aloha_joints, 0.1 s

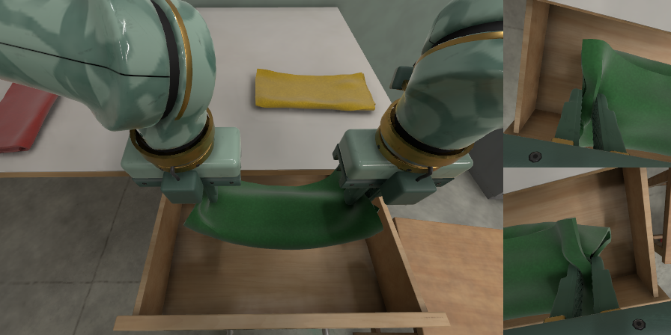R joints 139 43 -106 140 -105 93 -115, 391 -152 878, 10 0 -100, 1 -100 1, 11. L joints 123 26 -89 132 132 -107 140, 394 67 879, 11 0 -99, 1 -100 1, 13. Torso joints 146. Base. Head 0 54. Camera 234 0 1165, 58 0 -81, 0 -100 0
[2.149, 0.455, -1.550, 2.300, 2.311, -1.875, 2.450, 0.12, 2.433, 0.754, -1.842, 2.447, -1.826, 1.626, -2.014, 0.10, 0.146, 0.000, 0.000, 0.000, -0.001, 0.948]

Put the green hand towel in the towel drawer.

[2.132, 0.455, -1.560, 2.302, 2.287, -1.871, 2.450, 0.07, 2.417, 0.750, -1.855, 2.449, -1.847, 1.615, -2.004, 0.05, 0.146, 0.000, 0.000, 0.000, -0.001, 0.950]
